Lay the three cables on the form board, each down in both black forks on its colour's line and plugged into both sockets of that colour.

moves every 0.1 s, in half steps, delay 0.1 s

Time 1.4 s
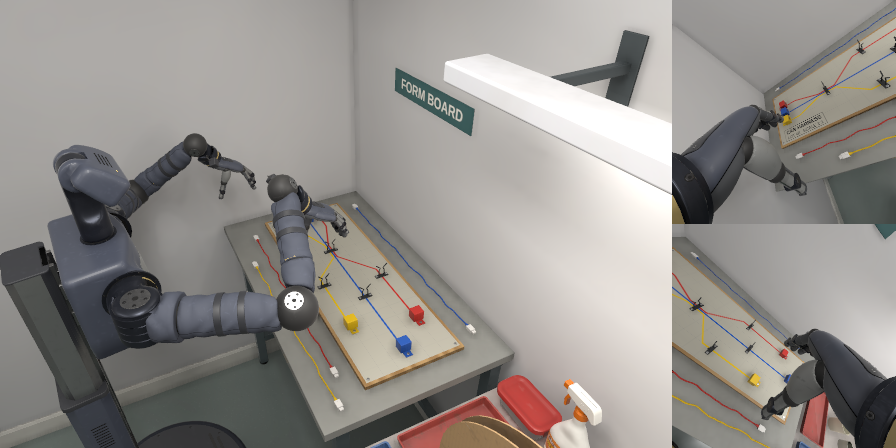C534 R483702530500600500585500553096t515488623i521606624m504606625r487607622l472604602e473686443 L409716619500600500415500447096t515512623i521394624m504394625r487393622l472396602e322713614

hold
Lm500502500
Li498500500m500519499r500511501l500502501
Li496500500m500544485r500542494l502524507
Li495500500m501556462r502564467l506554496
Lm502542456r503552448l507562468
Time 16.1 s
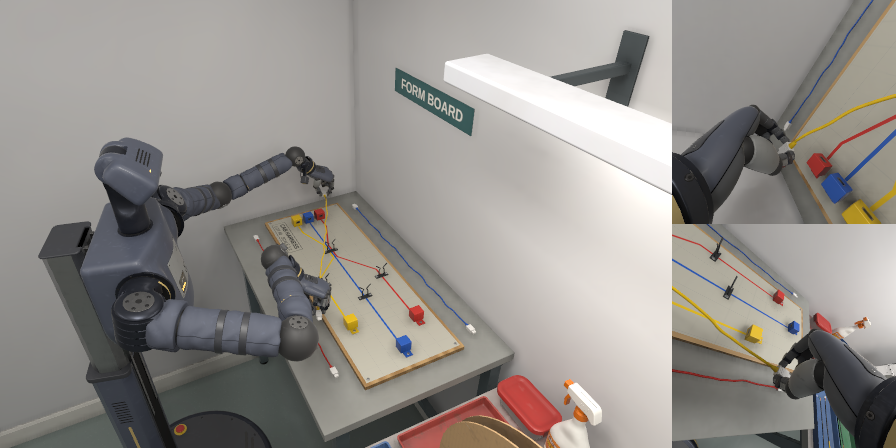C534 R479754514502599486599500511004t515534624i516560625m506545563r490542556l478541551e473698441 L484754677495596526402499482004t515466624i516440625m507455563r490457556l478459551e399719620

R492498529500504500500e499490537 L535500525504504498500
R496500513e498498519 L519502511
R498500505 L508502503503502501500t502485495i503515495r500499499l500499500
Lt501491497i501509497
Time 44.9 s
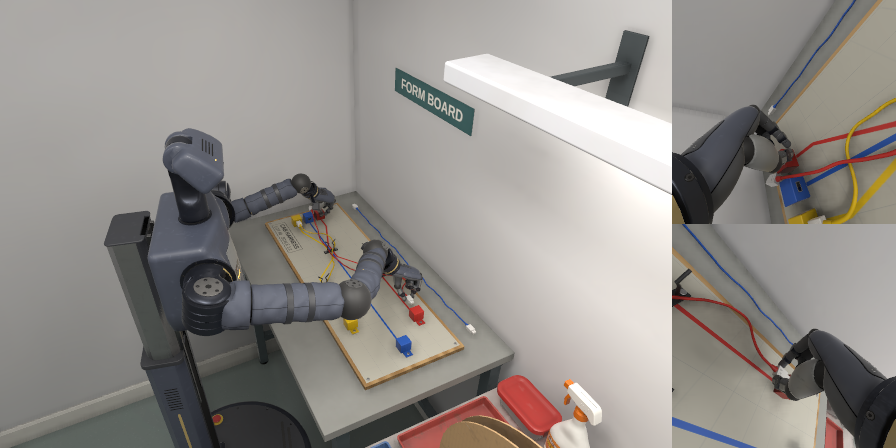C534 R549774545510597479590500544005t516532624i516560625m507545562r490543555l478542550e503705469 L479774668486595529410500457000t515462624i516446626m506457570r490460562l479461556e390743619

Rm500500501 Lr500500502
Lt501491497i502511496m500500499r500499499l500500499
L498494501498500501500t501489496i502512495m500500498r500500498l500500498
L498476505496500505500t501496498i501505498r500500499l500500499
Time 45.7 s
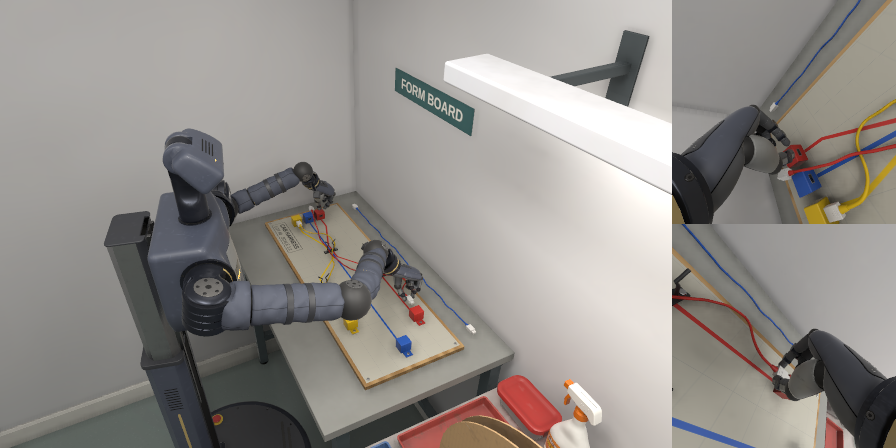C534 R549774545510597479590500544005t516532624i516560625m507545563r490543555l478542550e503705468 L476767673475595517411484458009t515470624i515437625m506457574r490460566l479461559e395735626

L477502543473498525500
L476506541474500524500
L479506538477500521500
L485506528483500515500i500499500
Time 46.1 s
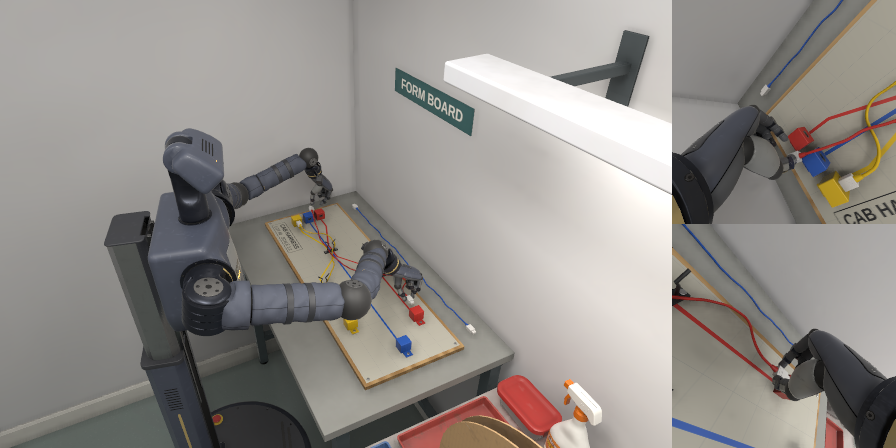C534 R549774545510597479590500544005t516532624i516560625m507545563r490543555l478542550e503705468 L471768681458591498416460463014t515473624i515434625m506457574r490460566l479461559e405726632

L490502516489500510500
L495500507
hold
hold
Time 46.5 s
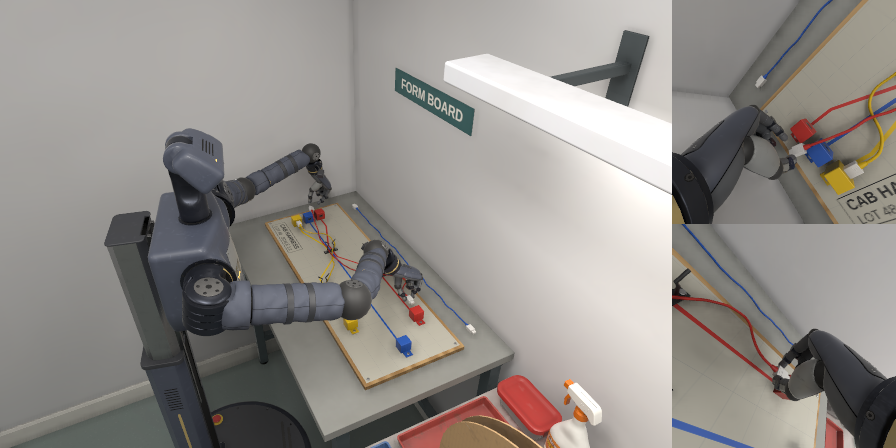C534 R549774545510597479590500544005t516532624i516560625m507545563r490543555l478542550e503705468 L470769683454589494418455465014t515474624i515433625m506457574r490460566l479461559e409724633

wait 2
L500502500
L499506498
L496508497501500502500
L495510496
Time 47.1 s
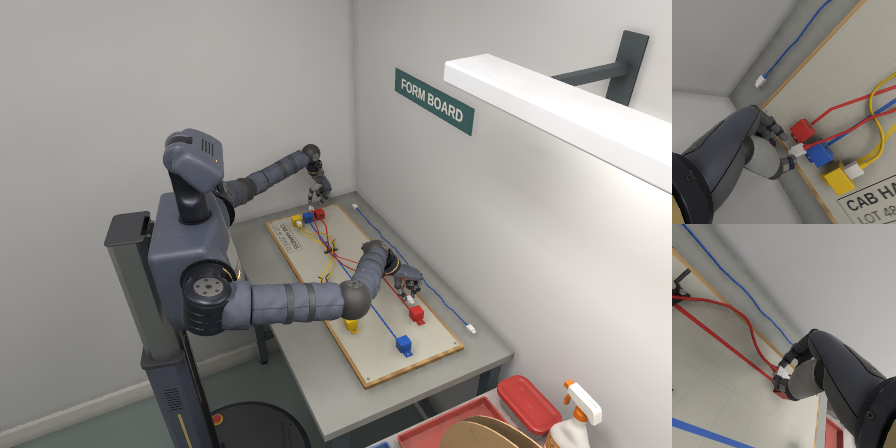C534 R549774545510597479590500544005t516532624i516560625m507545563r490543555l478542550e503705469 L469770683454588494418455465014t515474624i515433625m506457574r490460566l479461559e409725632

L495510496501502502500
L496510497501502502500
L495510498501502502500
L495512498
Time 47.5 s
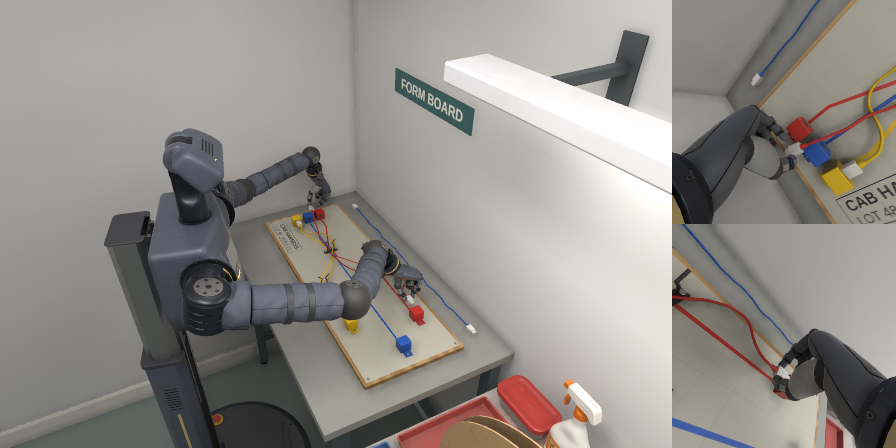C534 R549774545510597479590500544005t516532624i516560625m507545563r490543555l478542550e503705469 L468772683452588496418454466014t515474624i515433625m506457574r490460566l479461559e408725632

L496510497501502502500
L496510497
L494510496
L494510496
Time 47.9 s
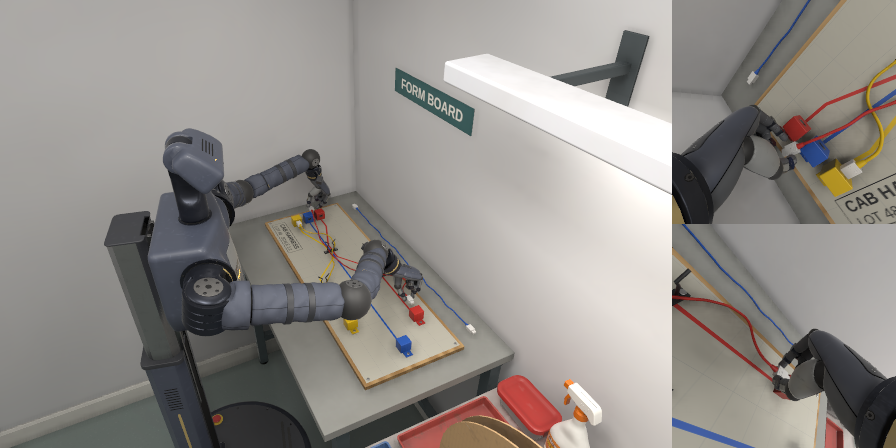C534 R549774545510597479590500544005t516532624i516560625m507545563r490543555l478542550e503705469 L468774682452587496418453466014t515474624i515433625m506457574r490460566l479461559e407726632

L496510497
L496508497
hold
hold
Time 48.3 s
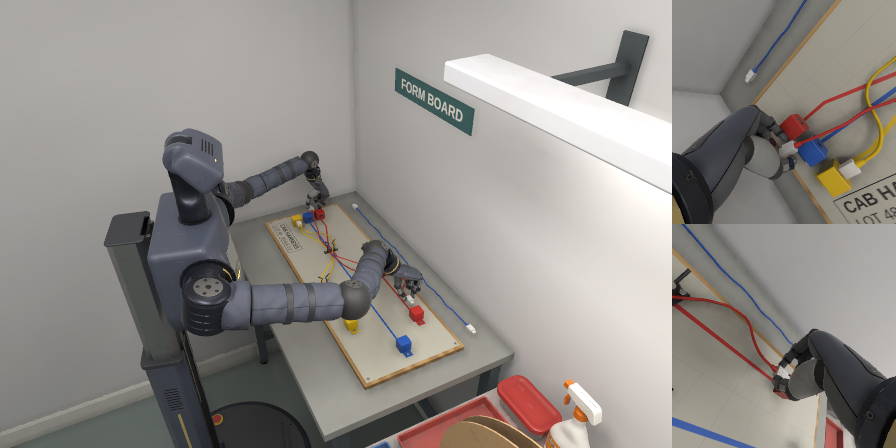C534 R549774545510597479590500544005t516532624i516560625m507545563r490543555l478542550e503705469 L467775682452588497418454466014t515474624i515434625m506457574r490460566l479461559e406727631

L500500500500500500500i500499501
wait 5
Lt500496501i501507500
L500500500
Lt500496500i501507499
Lt500494500i501507500
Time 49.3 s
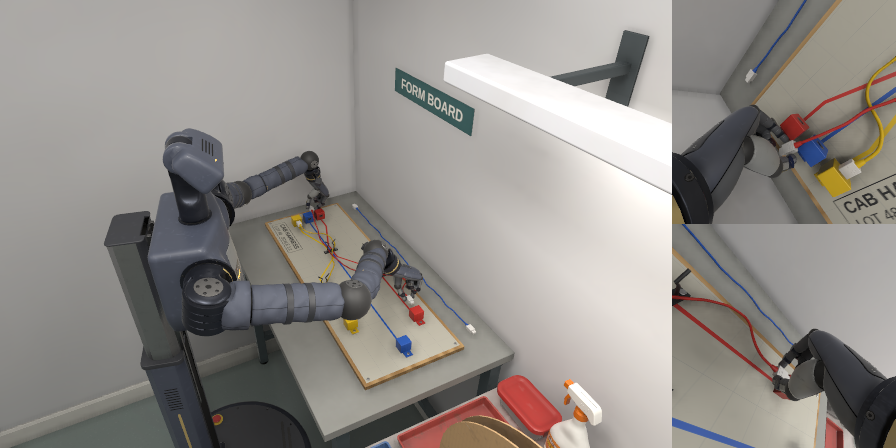C534 R549774545510597479590500544005t516532624i516560625m507545563r490543555l478542550e503705469 L467775682452588496418454466008t515471625i516438626m506457574r490460566l479461559e406727631

Lt500494500i501506500
Lt500495498i500505498
Lt501489496i502512495m500500497r500500498l500500498
Lt502482493i503518492r500500497
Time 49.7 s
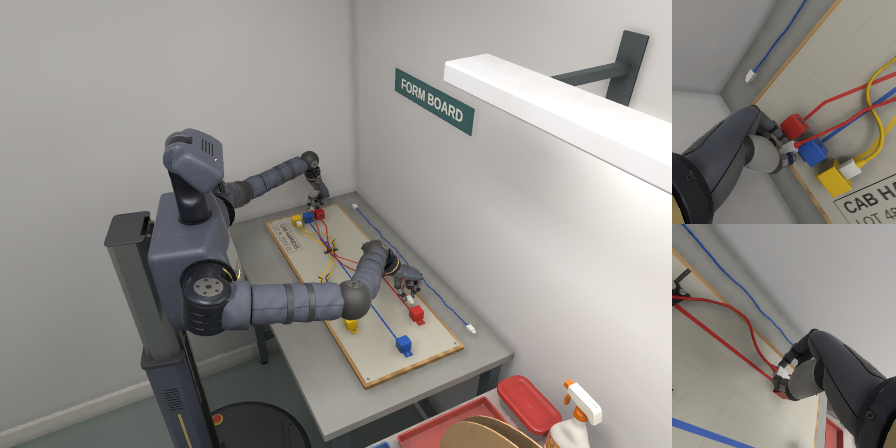C534 R549774545510597479590500544005t516532624i516560625m507545563r490543555l478542550e503705468 L467775682452588496418454466006t515469625i516441626m506457574r490460566l479461559e406727631

Lt502481494m500500497l501500497
Lt502481494i503518493m500500497r500500497
Lm500500497r500500497l501499498
Lm500500497l500500498
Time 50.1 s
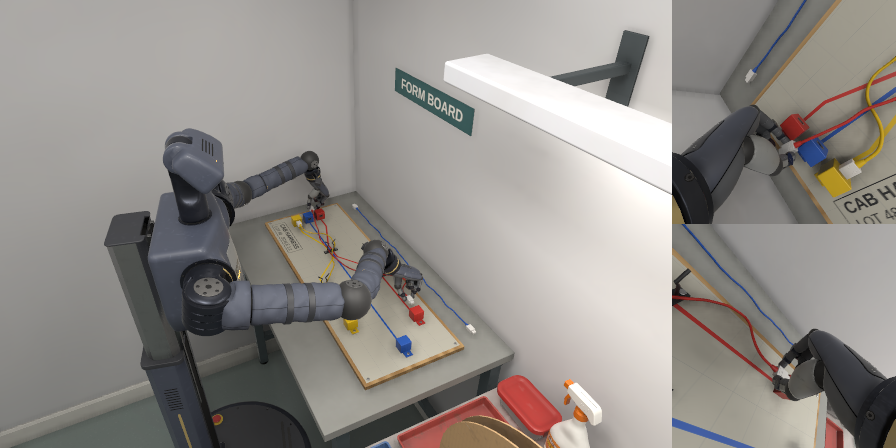C534 R549774545510597479590500544005t516532624i516560625m507545563r490543555l478542550e503705469 L467775682452588497418454466004t515468624i516442625m506456571r490460563l479461556e406727631

Lm500500497r500500497l500500498
hold
Lm500500497r500499497l500499498
hold
